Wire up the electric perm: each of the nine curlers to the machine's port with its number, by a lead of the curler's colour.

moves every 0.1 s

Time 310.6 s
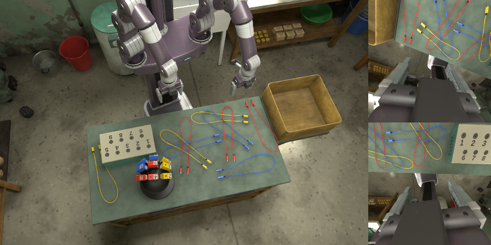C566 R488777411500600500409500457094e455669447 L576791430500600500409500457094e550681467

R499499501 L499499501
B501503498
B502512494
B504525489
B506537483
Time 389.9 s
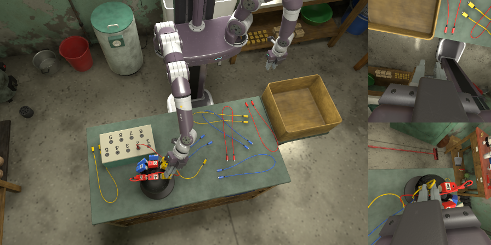C566 R486804320460572444421442481010e495722407 L624802474500600500402500479026e604678484

R498502502
R499501502
R500497502
R504490507
R511480515
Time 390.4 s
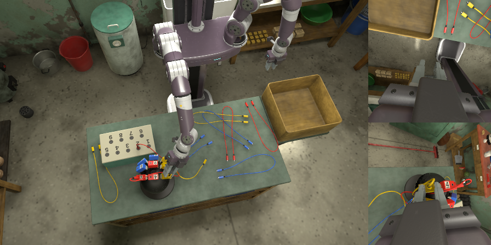C566 R487802322460574446421442481026e496720408 L624802473500600500402500479026e604678484

R518472523500501500500
R524467528501502498500
R531468534503506493500
R536472539506510488500
R538486540509514483500
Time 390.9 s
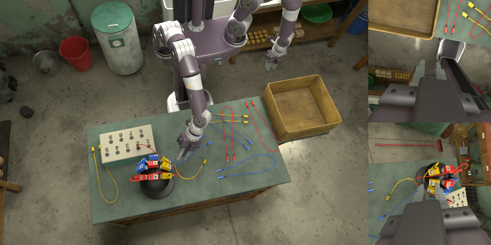C566 R503786339464581454412454487026e502702419 L624802474500600500402500479026e604678484

R538502539510518479500
R533521533511519477500
R528535528511519475508
R524546522511519475500
R521553518511520475500
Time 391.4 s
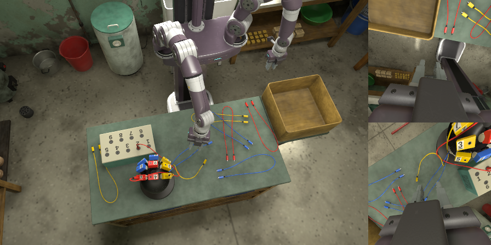C566 R519803354490598480401493515034e504703419 L624802474500600500402500479026e604678484

R520558514511519476500
R519561511510518477500
R518562507509517478500
R517561504508516480500
R515556501506513483500
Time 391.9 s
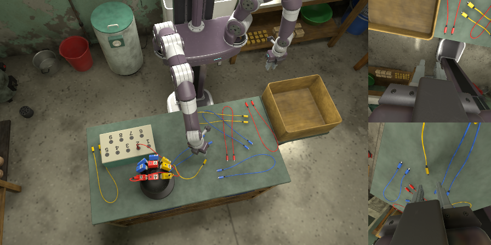C566 R529835358524597496415523547034e501726408 L624802474500600500402500479026e604678484

R513550498503509488500
R510540496501505493500
R507529496
R504515497499500499500
hold
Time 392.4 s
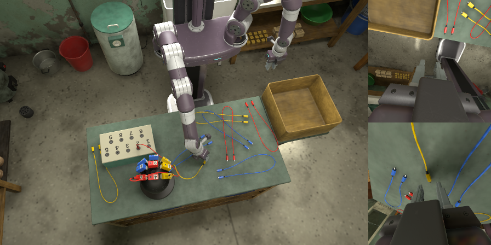C566 R533851356531595497420528553034e500746405 L624802474500600500402500479026e604678484

R500500500
hold
hold
hold
R496489503500500500492
R492478507
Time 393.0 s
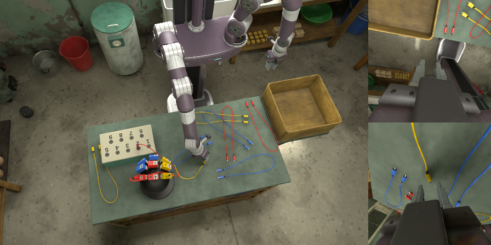C566 R532850357531595496420529553026e500744405 L624802473500600500402500479026e604678484

R484470514500496501500
R475468522499493503500
R465468530499490504500
R459469537500489505500
R455472541500488505500
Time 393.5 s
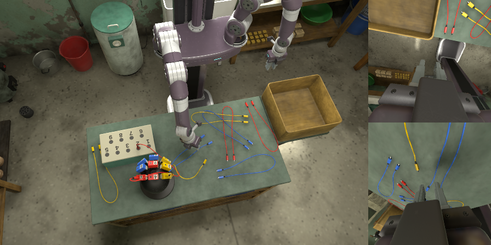C566 R518834369527596498412525541026e494721410 L624802474500600500402500479026e604678484

R453475543500488505500
R453478543500489505500
R453479543500489505500
R452480545500488505500
R451481546500489506500
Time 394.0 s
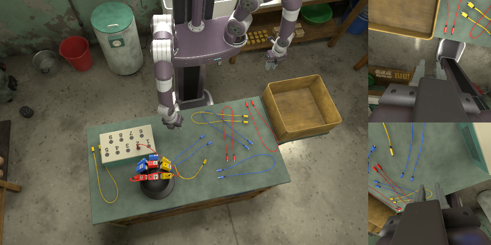C566 R493821391519598500404519521026e480702421 L624802474500600500402500479026e604678484

R452483545500489506500
R452483544500489505500
R452483545500488505500
R452483545499488506500
R453484544499488506500e478479528 Le499500500
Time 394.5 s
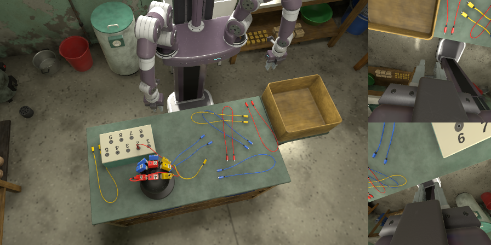C566 R467812413510599500401510500026e467689438 L624802474500600500402500479026e604678484

R454484543500488506500
R458486539500489506500
R464488534500490506500
R472489527501492505500
R479491519501495503500
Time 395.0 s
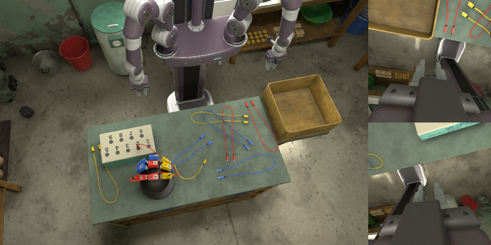C566 R446804432502600499402502482026e459681452 L624802474500600500402500479026e604678484

R488495511501497502500
hold
hold
hold
hold
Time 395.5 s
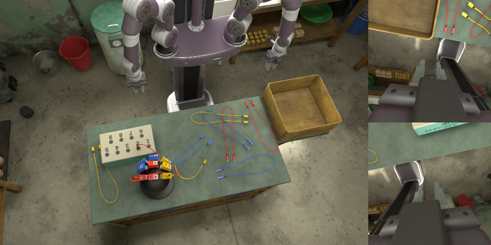C566 R443803435500600500402500479026e458680454 L624802474500600500402500479026e604678484

hold
B499499494
B498497484
B497495473
B495493462
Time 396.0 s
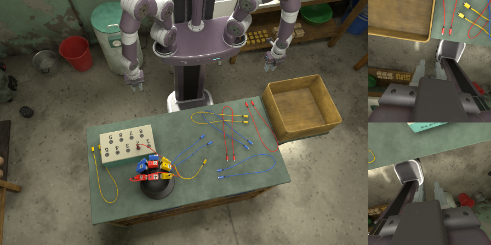C566 R439803439500600500401500483026e455680457 L621802470500600500401500483026e602678481

B493492451
B492491442
B491489435
B490488429
B490487425
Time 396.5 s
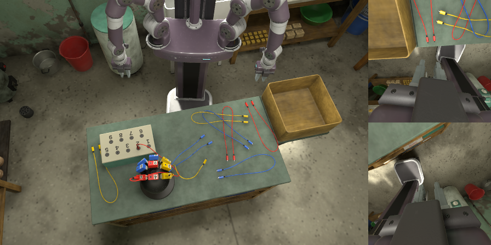C566 R420803462500600500400500506026e440680477 L605802452500600500400500506026e589678468

B490487423
B489487422
B489487422
B490488424
B491488429
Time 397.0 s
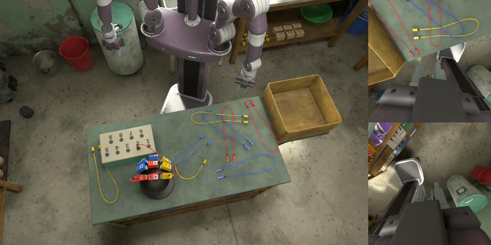C566 R404803498500600500406500534026e427680507 L578802435500600500406500534026e567678455

B491489437
B492491445
B494492453
B495494463
B496496474
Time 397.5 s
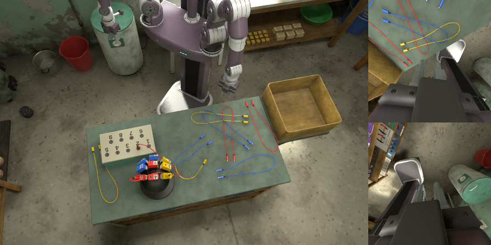C566 R400803525500600500415500552026e424680528 L558802429500600500415500552026e551678450

B498498485
B500499493
B502501491
B505503480
B508505468
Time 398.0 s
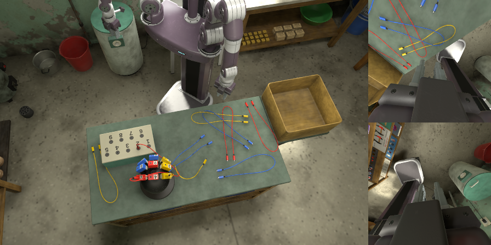C566 R400803530500600500418500557026e424680533 L553802426500600500418500557026e547678447

B510506457
B512507447
B514508439
B515509433
B516509428
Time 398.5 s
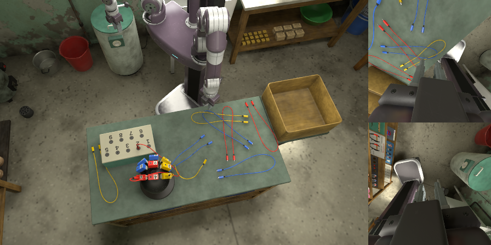C566 R403803544500600500431500572026e427680541 L531802411500600500431500572026e530678433

B518510422
B518510421
B518510421
B518510423
B517509427
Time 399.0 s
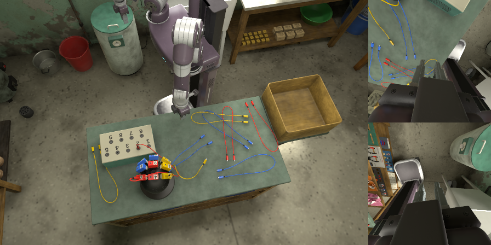C566 R412803562500600500455500589026e435680552 L496802397500600500455500589026e501678419

B515508432
B513508439
B512507447
B510506457
B507505467
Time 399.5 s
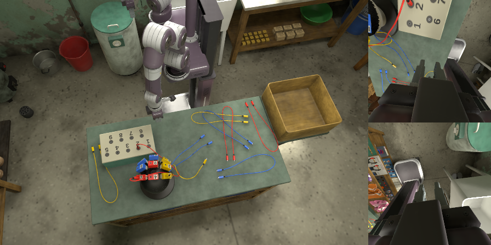C566 R422803573500600500475500597026e442680559 L468802394500600500475500597026e478678414

B504503479
B502501490
hold
hold
hold
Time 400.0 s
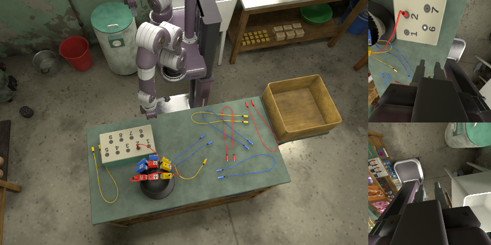C566 R424803575500600500479500598026e444680560 L463802394500600500479500598026e474678414

hold
hold
L505493507501498499518
L512486514502496498500
L525482515504493495500
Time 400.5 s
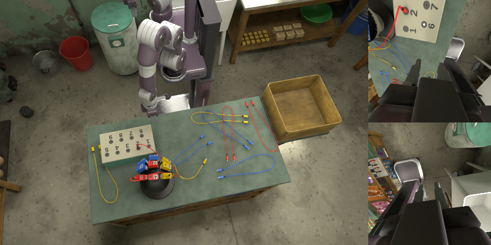C566 R424803575500600500479500598026e444680560 L466799397501600501476499597044e476676417

L538484510506491492500e519492513
L550495497507489490500e519501495
L556507483507487489500
L556518472507488489500
L552525465505489489500
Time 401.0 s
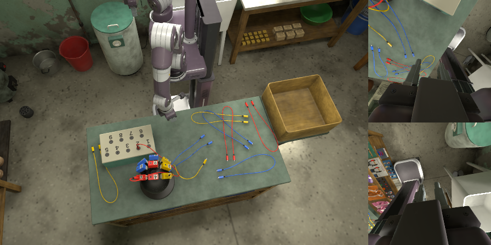C566 R424803575500600500479500598026e444680560 L491799393515598515457493590044e486678410

L548531463504491489500
L544534463503492489500
L541537462503492490500
L538539461502493491500
L535542462502494491500
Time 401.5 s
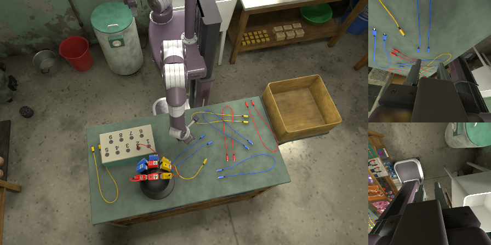C566 R424803575500600500479500598026e444680560 L514818373527593526442494581044e496700385

L533545463502494492500
L530547464501494492500
L528547467500495493500
L524546472500496494500
L519543479500497495500
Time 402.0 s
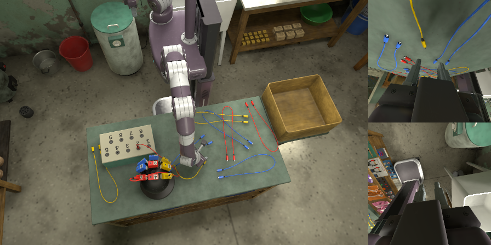C566 R424803575500600500479500598026e444680560 L529843355535587534433498574044e503733371

L513536487
L509528494
L505515499
L501505500
hold
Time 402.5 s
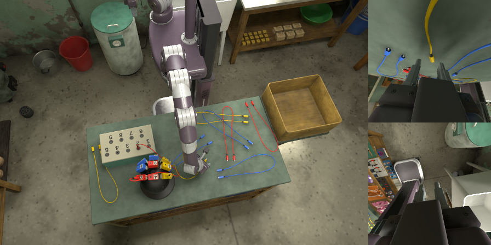C566 R424803575500600500479500598026e444680560 L534855352537587534432500573044e505747370

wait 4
L499499501
hold
hold
hold
L500500501500500500487
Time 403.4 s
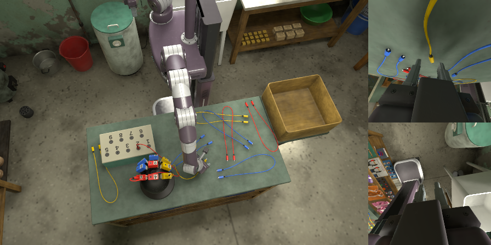C566 R424803575500600500479500598026e444680560 L533855352537587534432500574039e505747370

L501502502
L501503503
L501504504500501500500
L501504504
L501504504
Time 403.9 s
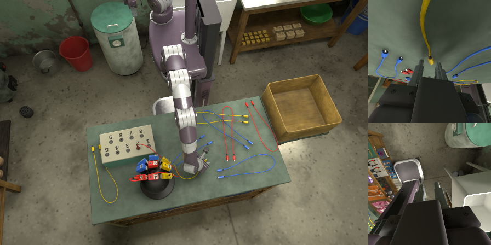C566 R424803575500600500479500598026e444680560 L534857353537587534433500574031e505749370

L500504503
L500504501
L500503501
L500503501
L499503501
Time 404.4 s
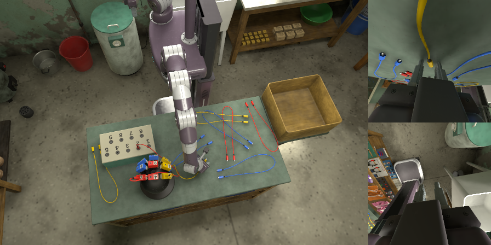C566 R424803575500600500479500598026e444680560 L534860353537587534433500574031e506751370

L499504501
L500504500
L500503500
L500499501
hold
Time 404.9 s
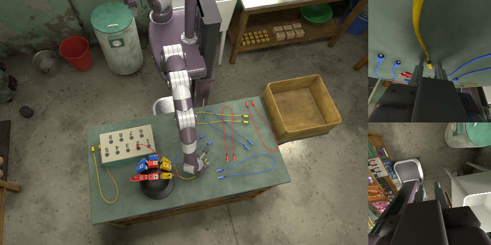C566 R424803575500600500479500598026e444680560 L534861354537587534433500574031e505753370

hold
L500499500
hold
hold
L500499500500500500469
hold
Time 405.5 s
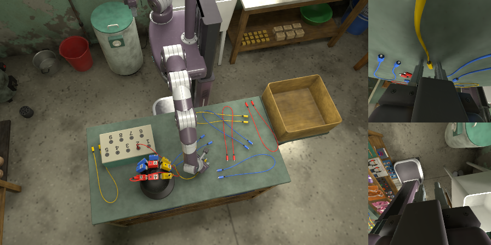C566 R424803575500600500479500598026e444680560 L534861353537587534433500574026e505752370

hold
hold
hold
hold
L497489501500501500500
L494477501499501500500
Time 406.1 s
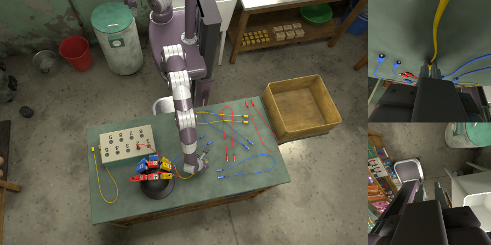C566 R424803575500600500479500598026e444680560 L534859353537587534433500575010e505751370

L488469502496496503500
L481466505492490507500
L474465508488485510500
L468465510485480511500
L462467512483478511500
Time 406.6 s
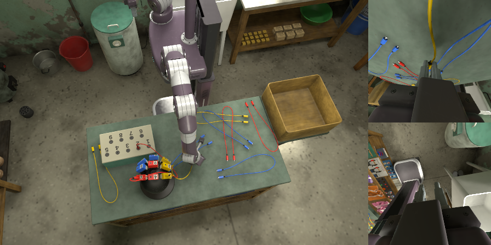C566 R424803575500600500479500598026e444680560 L522842355521595522420504560010e504725374

L458469514482477511500
L454471515482477510500
L450472516482477509500
L447474518481479508500
Re501500500 L445475519480482507500e467469521
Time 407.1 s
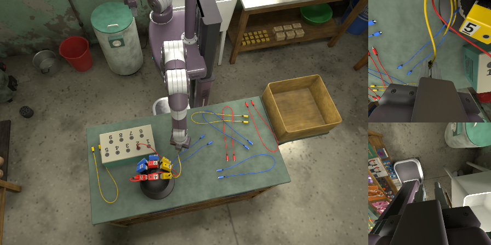C566 R424803575500600500479500598026e444680560 L497827363502600492402504521010e495702387

L443476520481486505500
L441479520481490503500
L441481518480496503500
L441481519479500503500
L443484519478503503500
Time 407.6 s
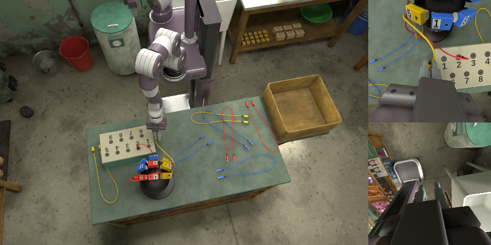C566 R424803575500600500479500598026e444681559 L470816372501592460400503505010e468694401

L443487518476506504500
L444492515474508504500
L447496513472508505500
L457503510474506505500
L467509506478504505500
